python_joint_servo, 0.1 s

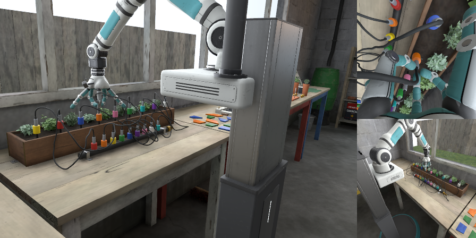R joints -10 48 90 0 41 42, 639 104 176, 0 0 -100, 85 -53 0, 16, tips 0 -16 133, 112 -36 129, 10 13 133, -9 13 133, -111 -36 131. Torso joints 872. Base. Camera -383 826 455, 59 -77 -25, -78 -62 5
arm.servo_j([-0.175, 0.841, 1.575, 0.005, 0.724, 0.726])
arm.gripper.move(0.016)
arm.move_thumb(0.000, -0.016, 0.133)
arm.move_index(0.112, -0.036, 0.129)
arm.move_middle(0.010, 0.013, 0.133)
arm.move_ring(-0.009, 0.013, 0.133)
arm.move_little(-0.111, -0.036, 0.131)
torso.move(0.872)
base.move(0.000, 0.000, 0.000)

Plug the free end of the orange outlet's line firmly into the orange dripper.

arm.servo_j([-0.175, 0.841, 1.575, 0.007, 0.724, 0.725])
arm.gripper.move(0.017)
arm.move_little(-0.113, -0.037, 0.129)
